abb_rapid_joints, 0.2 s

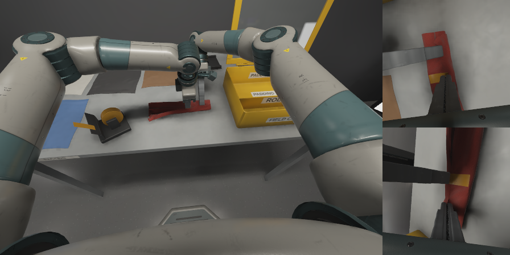R joints 91 8 -116 46 -48 105 -55, 621 -106 884, -64 0 -77, 77 -1 -64, 2. L joints 91 12 -97 99 -103 83 -1, 605 -38 893, 22 0 -98, -98 0 -22, 1. Torso joints 671. Base. Head -6 54. Camera 129 -7 1385, 58 -6 -82, -10 -100 0
T_ROB_R: MoveAbsJ [90.9,7.9,-115.8,46.3,-48.4,105.1,-54.7], vmax, fine, tool0;
T_ROB_R: g_MoveTo 1.6;
T_ROB_L: MoveAbsJ [91.1,11.6,-97.2,99.2,-103.1,82.6,-0.7], vmax, fine, tool0;
T_ROB_L: g_MoveTo 0.9;
Set_torso [670.6];
Set_base [0.0,0.0,0.0];
Set_head [-5.7,54.4];

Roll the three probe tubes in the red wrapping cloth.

T_ROB_R: g_MoveTo 0.0;
T_ROB_L: MoveAbsJ [91.2,11.6,-97.6,98.7,-105.2,81.8,-0.7], vmax, fine, tool0;
T_ROB_L: g_MoveTo 0.0;
Set_base [0.1,0.0,0.0];
